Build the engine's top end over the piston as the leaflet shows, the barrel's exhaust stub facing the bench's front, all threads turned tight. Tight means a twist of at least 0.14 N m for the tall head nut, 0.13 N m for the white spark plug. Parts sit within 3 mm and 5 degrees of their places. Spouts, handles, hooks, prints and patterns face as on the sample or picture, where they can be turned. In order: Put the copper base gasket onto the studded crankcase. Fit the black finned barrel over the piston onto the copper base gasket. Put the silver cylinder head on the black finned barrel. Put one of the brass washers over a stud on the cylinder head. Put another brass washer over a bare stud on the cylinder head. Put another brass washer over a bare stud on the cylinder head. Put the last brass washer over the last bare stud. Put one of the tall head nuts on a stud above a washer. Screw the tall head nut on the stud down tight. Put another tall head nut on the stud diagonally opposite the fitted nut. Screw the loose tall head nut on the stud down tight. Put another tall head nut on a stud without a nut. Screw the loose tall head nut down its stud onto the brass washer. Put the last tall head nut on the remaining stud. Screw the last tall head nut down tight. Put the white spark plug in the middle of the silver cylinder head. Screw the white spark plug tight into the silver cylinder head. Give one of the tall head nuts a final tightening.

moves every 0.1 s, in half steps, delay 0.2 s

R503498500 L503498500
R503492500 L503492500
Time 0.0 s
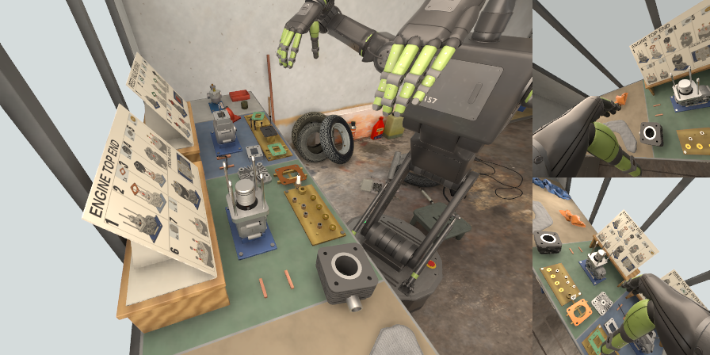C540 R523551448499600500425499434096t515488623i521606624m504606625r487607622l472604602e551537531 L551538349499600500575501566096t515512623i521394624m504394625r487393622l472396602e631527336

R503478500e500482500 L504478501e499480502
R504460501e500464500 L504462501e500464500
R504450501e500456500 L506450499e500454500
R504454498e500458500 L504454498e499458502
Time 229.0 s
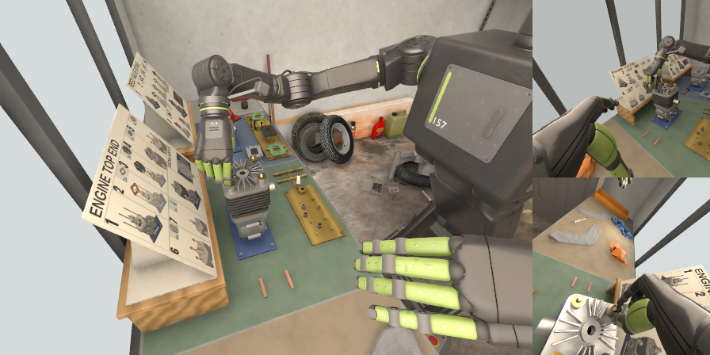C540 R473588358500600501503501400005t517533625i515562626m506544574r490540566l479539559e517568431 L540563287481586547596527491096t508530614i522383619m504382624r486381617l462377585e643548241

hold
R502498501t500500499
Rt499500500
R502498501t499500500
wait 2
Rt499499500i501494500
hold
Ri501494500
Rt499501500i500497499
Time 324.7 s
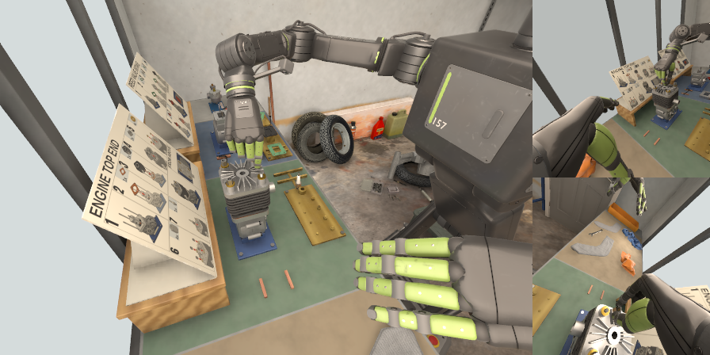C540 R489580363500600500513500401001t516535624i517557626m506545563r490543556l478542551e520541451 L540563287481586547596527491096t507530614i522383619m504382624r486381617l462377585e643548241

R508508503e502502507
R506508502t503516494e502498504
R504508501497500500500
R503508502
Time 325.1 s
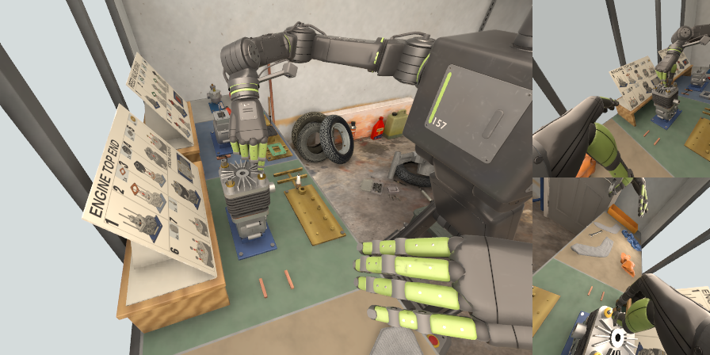C540 R491582363499600498514498401001t516535624i517557626m506545563r490543556l478542551e521542453 L540563287481586547596527490096t508530614i522383619m504382624r486381617l462377585e643548241

R502508504
R503508502
R502508501
R500504503
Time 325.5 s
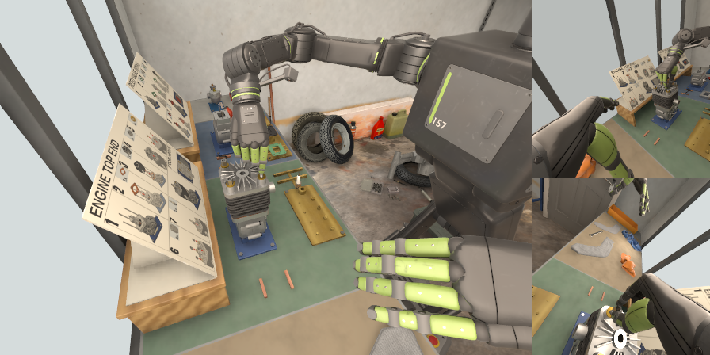C540 R491584363499600497514497401001t517535624i517558626m506545563r490543556l478542551e521543454 L540563287481586547596527491096t507530614i522383619m504382624r486381617l462377585e643548241

R500502503
R503502502
R503502502
R502502501
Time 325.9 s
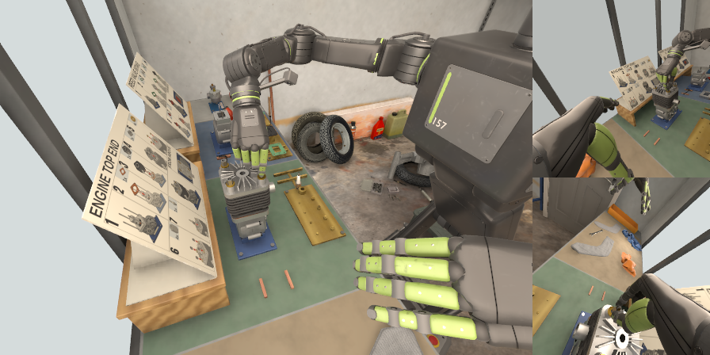C540 R491586363499600497514497401001t517535624i517558626m506545563r490543556l478542551e521544454 L540563287481586547596527490096t507530614i522383619m504382624r486381617l462377585e643548241

R502504501
hold
R503502502
R502504501
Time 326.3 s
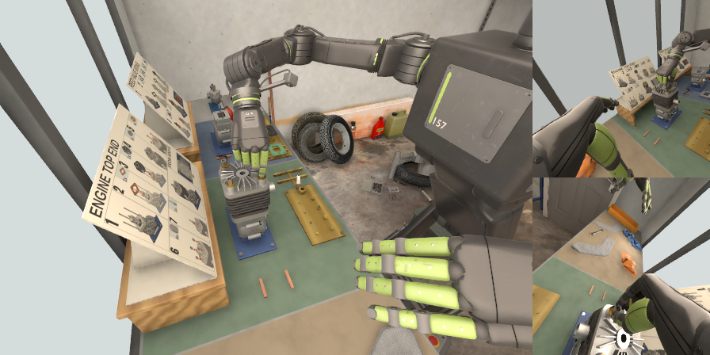C540 R491587363499600497513497401001t517535624i517557626m506545563r490543556l478542551e521544454 L540563287481586547596527490096t507530614i522383619m504382624r486381617l462377585e643548241

R502504501
R502498501
hold
hold
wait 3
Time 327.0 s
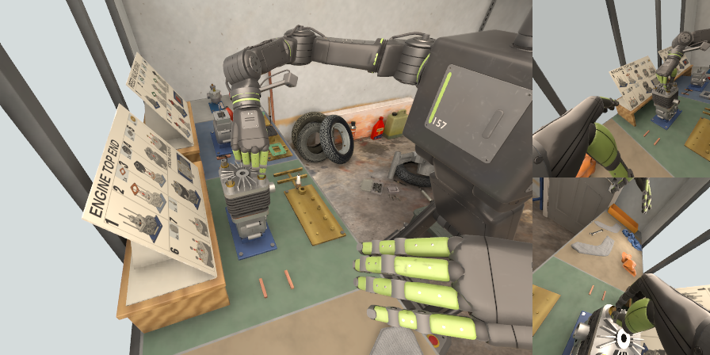C540 R491587363499600497514497401001t517535624i517557626m506545563r490543556l478542551e521544454 L540563287481586547596527490096t507530614i522383619m504382624r486381617l462377585e643548241

R503500502500526500500
R503500502500552500500
R502500504502568501500t501518494i502483493
R502500504502576501500
R502500504500574500500
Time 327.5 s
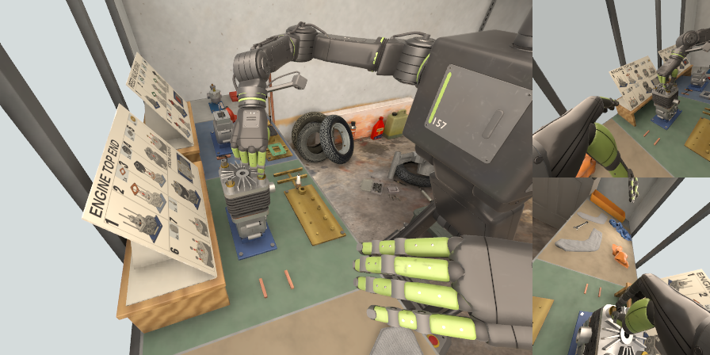C540 R491587363499600498488497401001t517535624i517557626m506545563r490543556l478542551e522543457 L540563287481586547596527490096t508530614i522383619m504382624r486381617l462377585e643548241

R500500503498566499500e502472494
R500500503500550500500
R500500503500532500500
R500500503500516500500
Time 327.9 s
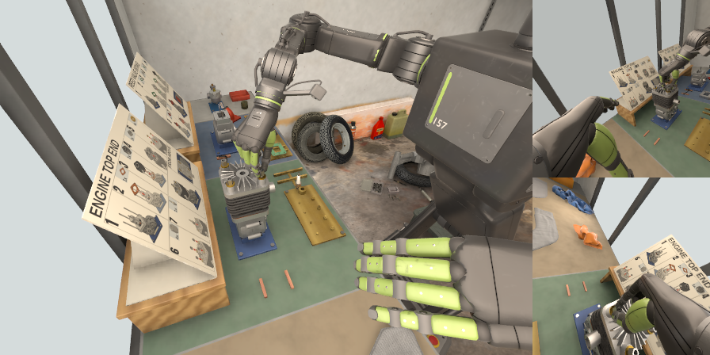C540 R491587363498600499442498419001t516535624i516557626m506545563r490543556l478542551e524537459 L540563287481586547596527491096t507530614i522383619m504382624r486381617l462377585e643548241

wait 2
Rt501512496i502487496
Rt500504499i500496499
Rt500499500i500501500
Rt500497500i500503500
Rt500495500i499506500m500500501r500500501
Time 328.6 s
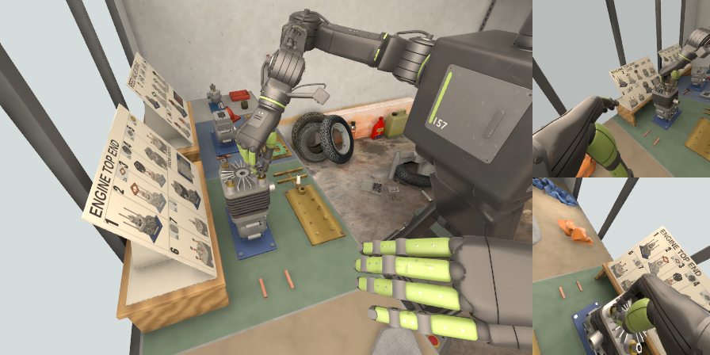C540 R491587363497600499433497426003t516534624i516559626m506545563r490543556l478542551e524535458 L540563287481586547596527490096t507530614i522383619m504382624r486381617l462377585e643548241

Rt499493500i499507499m500501503r500499502l500500503
Rt499497500i499505499m500499506r500498506l500499503
Ri500501500m500497506r500499504l501498506
Rm500499506r500499506l501499503
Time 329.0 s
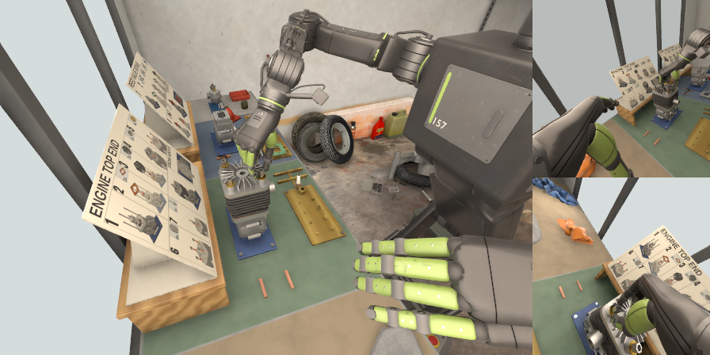C540 R491587364498600499433498426012t516528624i515565625m506545566r490541558l478541553e524535458 L540563287481586547596527490096t507530614i522383619m504382624r486381617l462377585e643548241

R502496501500500497500i500499500m500500505r500499505l500500503
R502494501502500494500m500500502r500499503l500500502
Rm500500502r500500502
hold
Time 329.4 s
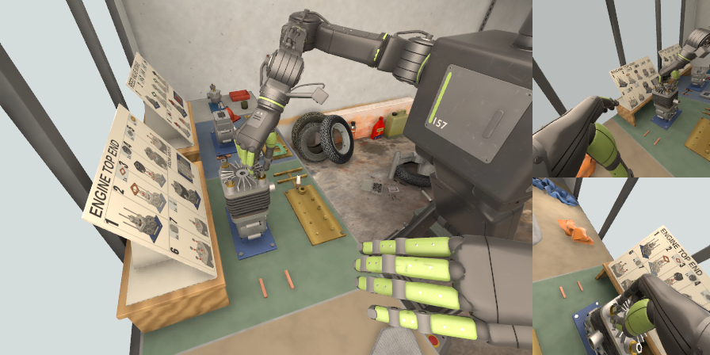C540 R491587364499600499433499426010t515529624i515565626m506544573r490540565l478540557e524535458 L540563287481586547596527490096t507530614i522383619m504382624r486381617l462377585e643548241

R502498504l501500501
hold
Rl500499501
Rl500499501
R504500501
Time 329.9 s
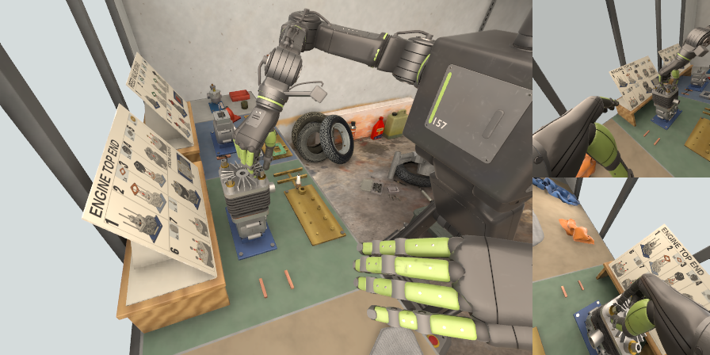C540 R491586364500600500433500425010t515529624i515565626m507544574r490540566l479540559e523535457 L540563287481586547596527490096t507530614i522383619m504382624r486381617l462377585e643548241

R513500492
R522498491
R525498504
R517498520
R492498534
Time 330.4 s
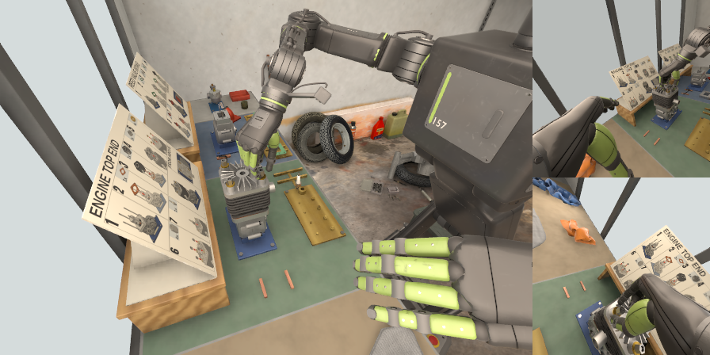C540 R494587362500600500433500425010t515529624i515565626m507544574r490540566l478539560e523535457 L540563287481586547596527491096t508530614i522383619m504382624r486381617l462377585e643548241

R469498532
R453500509i499496499
R460500483
R496498462e483488460
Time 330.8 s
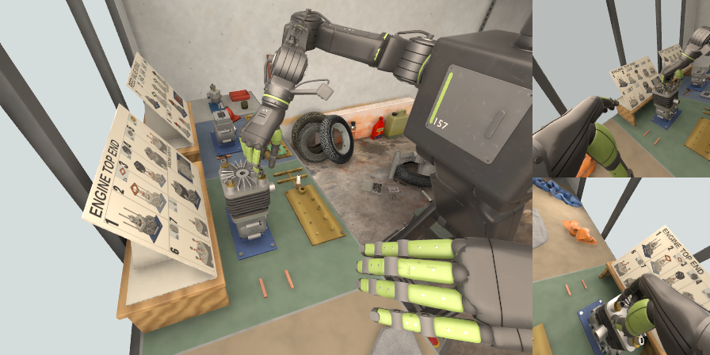C540 R493586366500600500434500425013t515529624i515570626m507544574r490540566l478539560e525536460 L541563287480586547596527491096t507530614i522383619m504382624r486381617l462377585e643548241

R531498466
R547496498
R542496527t506504500
R506498545t502502500
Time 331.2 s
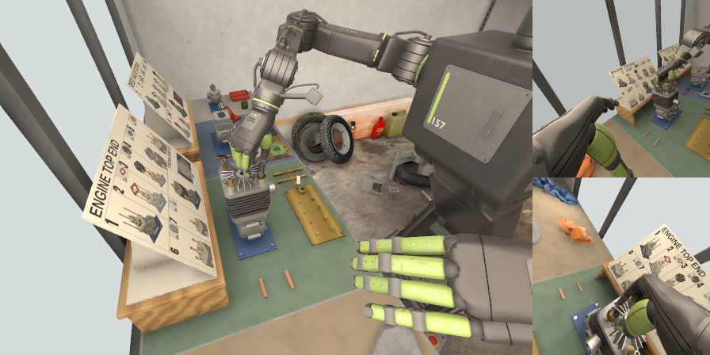C540 R490587361501600500433501426013t510526625i515564625m507544574r490540566l478539560e522534454 L540563288481586547596526490096t507530614i522383619m504382624r486381617l462377585e643548241

R472500537
R452502511
R459502482i500493499
R496498462i500498500
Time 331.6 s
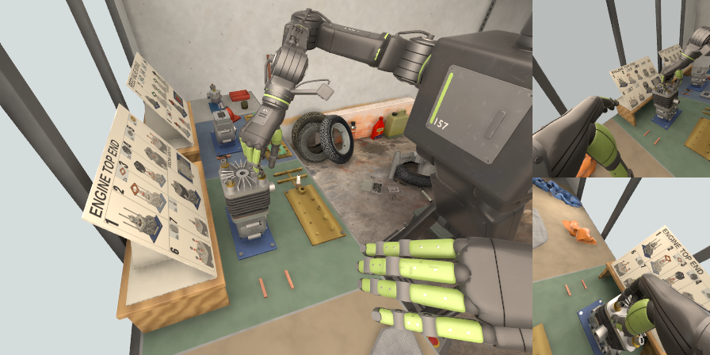C540 R493586366500600500434500425013t515529625i515570626m507544574r490540566l478539560e525536460 L541563287480586547596527491096t507530614i522383619m504382624r486381617l462377585e643548241

R532496467e490486473
R550496497i500501500
R542496527
R506498545
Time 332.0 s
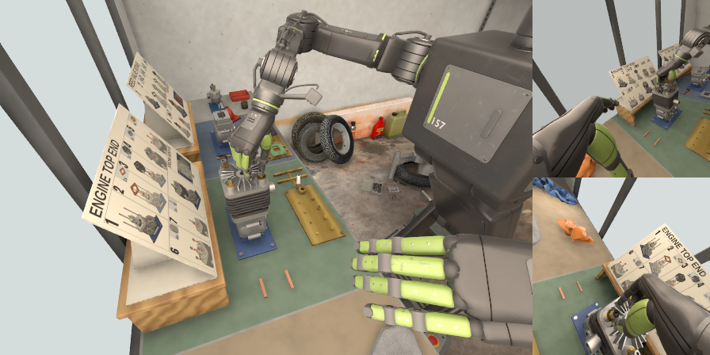C540 R490587361501600500433501426013t511526625i515564626m507544574r490540566l478539560e522535454 L540563288481586547596526490096t507530614i522383619m504382624r486381617l462377585e643548241

R472498537
R452502511i499496499
R459502482i499492499
R496498462i500497500
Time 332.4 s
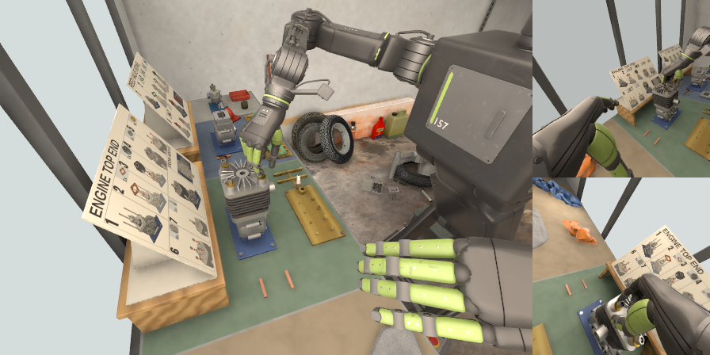C540 R493586366500600500434500425013t515529625i516571626m507544574r490540566l478539560e525535460 L541563287480586547596527491096t507530614i522383619m504382624r486381617l462377585e643548241

R532496467i500499500
R550496497i500501500e505488506
R542496527
R505498544
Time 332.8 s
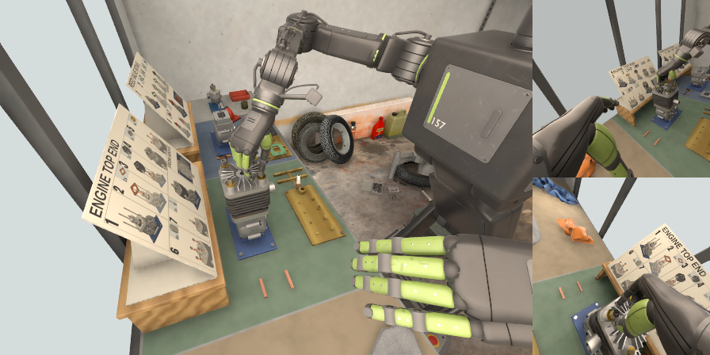C540 R490587361501600500433501426012t511526625i515564626m507544574r490540566l478539560e522535455 L540563288481586547596526490096t507530614i522383619m504382624r486381617l462377585e643548241

R471500538
R452502511i499497499
R459502482i499493499
R497500460
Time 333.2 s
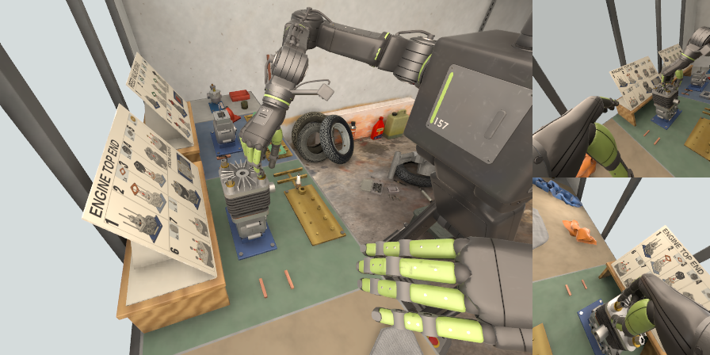C540 R493586366500600500434500425013t515529625i516571627m507544574r490540566l478539560e525535460 L541563287480586547596527491096t507530614i522383619m504382624r486381617l462377585e643548241

R532498467i500499500
R550496497
R542494527
R505496544e518500536
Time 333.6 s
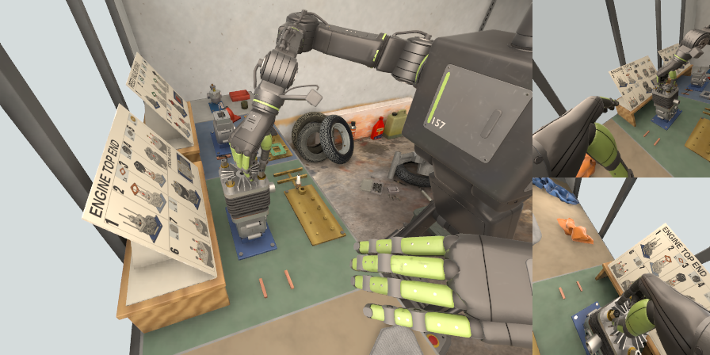C540 R491587361501600500433500425012t512527625i515564626m507544574r490540566l478539560e523535455 L540563288481586547596527490096t507530614i522383619m504382624r486381617l462377585e643548241

R470500537e512500521
R452502511
R458502483
R496498462
